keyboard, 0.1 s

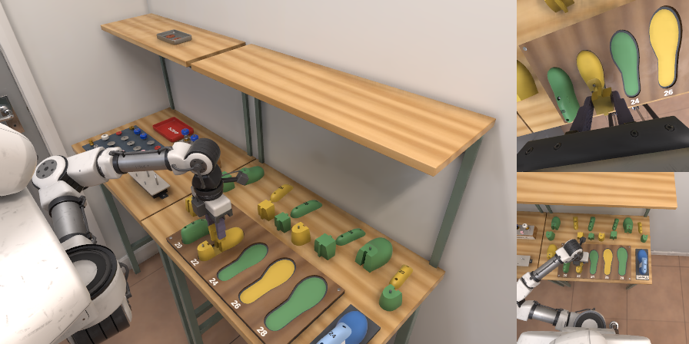R -145 670 674, 1 100 0, 60 0 -80, 34. Base. Camera 765, -3 59 81, 100 6 0

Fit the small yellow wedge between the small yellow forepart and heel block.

> a3 f4 w1 x6
